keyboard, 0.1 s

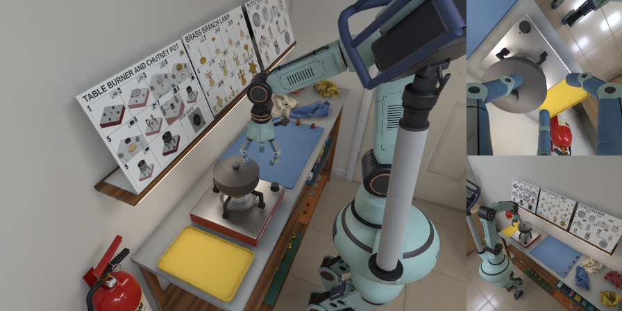R 50 652 798, -1 100 -1, -14 -2 -99, 70, tips 0 -43 145, 37 21 146, -37 22 145. Base. Camera 1791, -4 62 78, 100 7 0

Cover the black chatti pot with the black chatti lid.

esc
